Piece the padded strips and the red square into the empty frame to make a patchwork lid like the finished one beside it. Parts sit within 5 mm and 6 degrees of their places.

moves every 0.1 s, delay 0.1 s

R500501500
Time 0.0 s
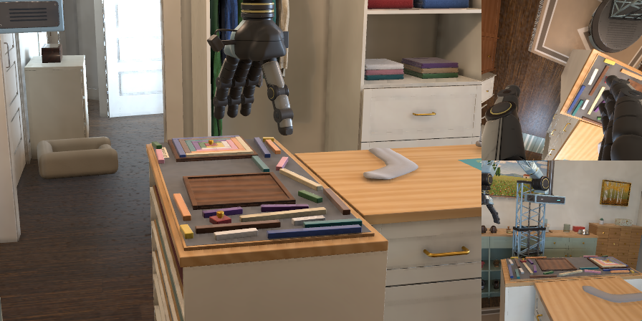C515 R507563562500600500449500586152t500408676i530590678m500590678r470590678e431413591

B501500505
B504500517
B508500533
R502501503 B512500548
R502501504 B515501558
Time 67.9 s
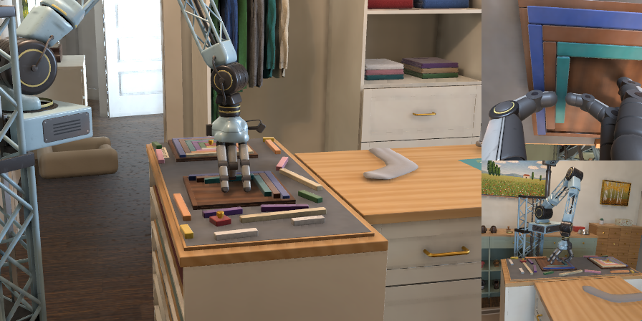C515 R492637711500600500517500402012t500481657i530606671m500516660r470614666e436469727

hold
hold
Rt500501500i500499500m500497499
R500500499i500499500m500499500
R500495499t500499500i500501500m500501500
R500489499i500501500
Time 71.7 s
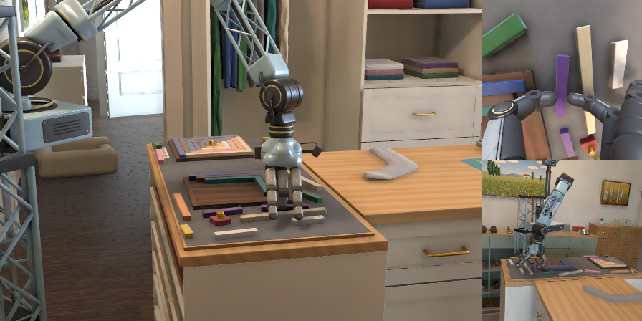C515 R525639654500600493504493400017t500480657i530622660m500519660r470625657e462485704

Rt500504500m500495500
Rt500499500m500499500
Rt500501499i500502498m500497498r500498502
R499502498t500502498i500498501m500496497r500494505
R500499499t500503499i500496503m500496498r500493506
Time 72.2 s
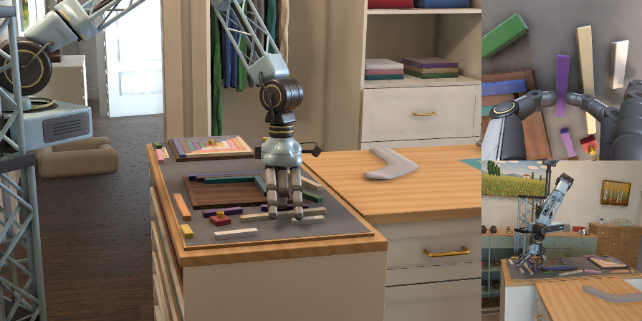C515 R525639654500600493505493400012t500480658i530621661m500516660r470624658e462485705

R500494499i500496503r500493506
R500487500i500499501r500492506
R499483501500499500500i500501499
R498481505500494500500r500497502
R496482509500488500500i500501499r500497502
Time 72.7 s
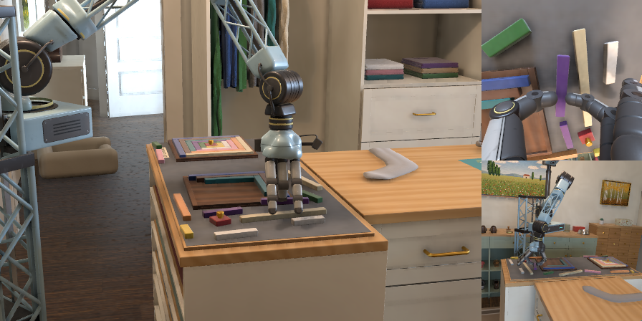C515 R524632655501600492508492401012t500481658i530613666m500516660r470612667e459481705

R493486515500480501500i500498501r500496502
R490490520501473501500i500496503
R488494526501467501500i500496503r500496502
R487497529501463501500i500496502r500496502
R487500531501461501500i500499501
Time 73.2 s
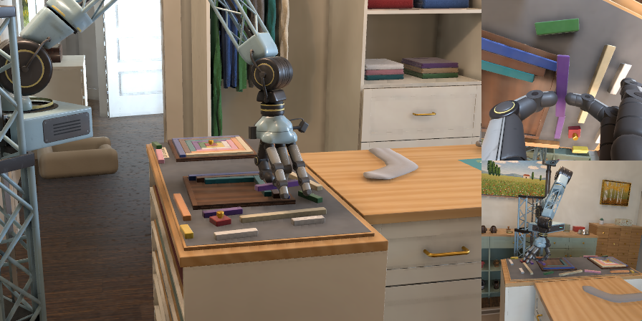C515 R519627666503600494555493417012t500481658i530610669m500516660r470607670e451471702

R487501531501461501500
R487501530501461501500i500498501
R486501530501461501500i500502498
R487501530501461502500
R487501529501462502500i500500499
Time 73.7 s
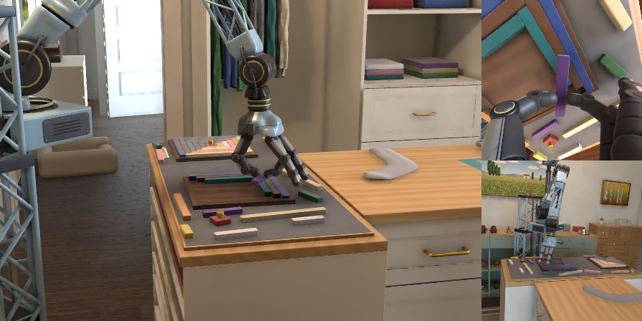C515 R513627680505600497594495467012t500481658i530609669m500516660r470605671e446465698

R489500526501467501500i500496502
R491500520501474501500
R494501513501483501500i500497502
R497502508501491501500
R499501503500496500500
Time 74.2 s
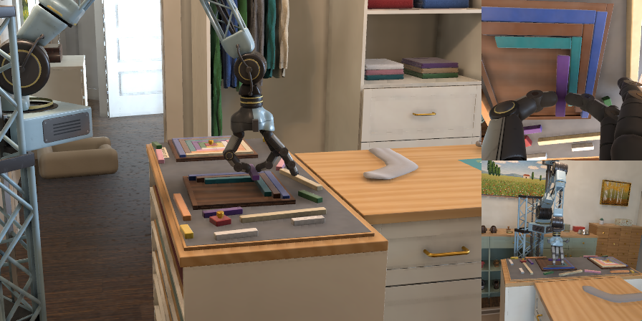C515 R509627691503600500599497515012t500481658i530607670m500516660r470605671e444462694

R499501501500499500500
R500501500
hold
hold
hold
R501507500
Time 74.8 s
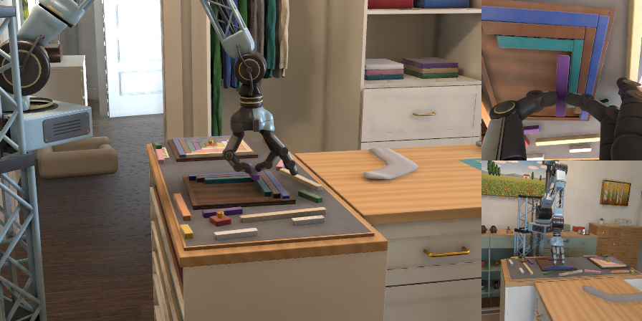C515 R508627692503600500598497517012t500481658i530606671m500516660r470605671e444462694

R502514499
R502517499
R501516499
R500514499
R500513500
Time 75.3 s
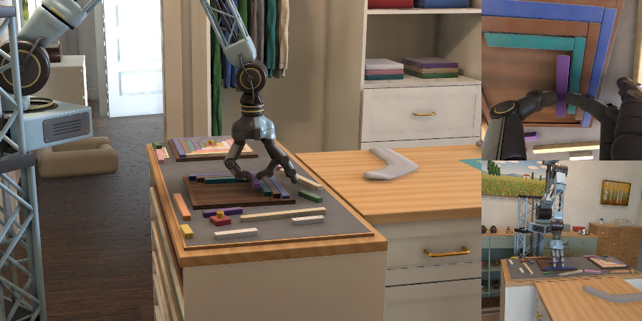C515 R509634691503600500598497517012t500481658i530606671m500516660r470605671e449467694

R503509504
R505505506
R503504505
R501504502
R500503500
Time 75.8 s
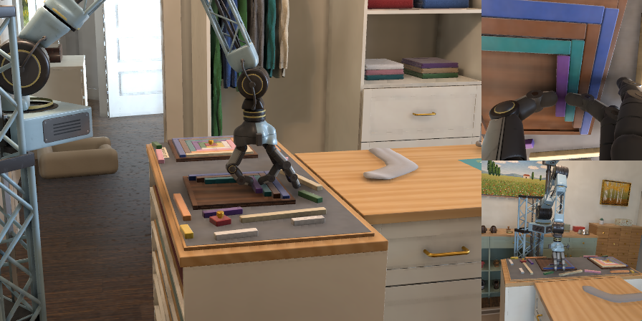C515 R510637693503600500598497517012t500481658i530606671m500516660r470605671e451469695

hold
hold
Rt500502499m500498499
R500500500t500500499m500500501
R500495500t500499500m500501500
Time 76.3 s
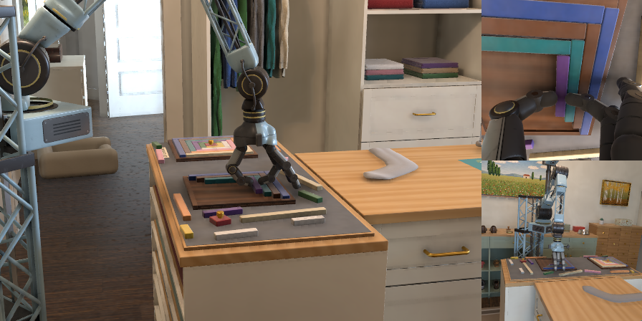C515 R510637693503600500598497517012t500480658i530606671m500516660r470605671e451469695

R500490499500499500500
R497484494500495500500t500498500m500502499
R495482488500488500500t500496500i500509494m500504500r500509494
R492484481501480499500t500497500i500514491r500513492
R489489475501473499500i500514490r500513491
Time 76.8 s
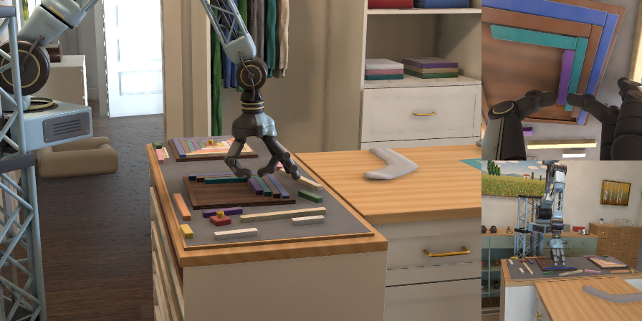C515 R509630690504600501596496529017t500478658i530609668m500519660r470609668e447464692

R487494470500469500500i500511492r500510492
R486497468500467500500i500505495m500501500r500507494
R486500468501466500500i500505496r500506495
R486500467501465500500i500505496
R487501467501465500500
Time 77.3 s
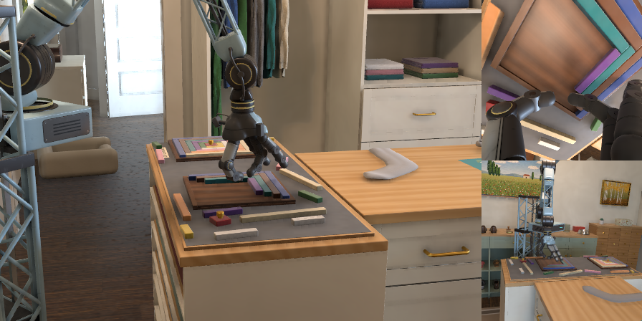C515 R501627672503600504558495581021t500477658i530621660m500521660r470624658e442459667

R486501468501466500500e489496460
R486501467501466500500i500502498e488497461
R486501467501465500500e487497460
R486501467501465500500e486499460
R487501471501469500500e486499465
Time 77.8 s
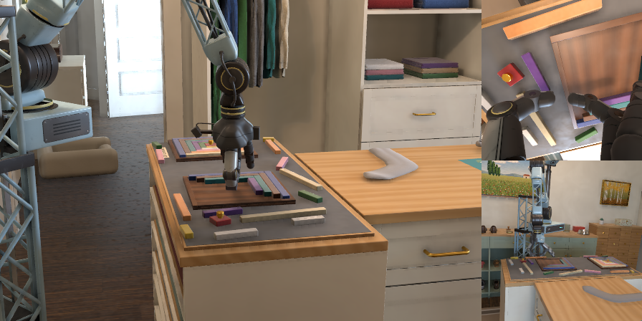C515 R494627655500600506498494600021t500477658i530625657m500521660r470624657e438459646

R489501476501474500500e487500472
R493501483501482500500e491499482
R496502490500490501500e493499490
R498501496500495501500e496498496
hold
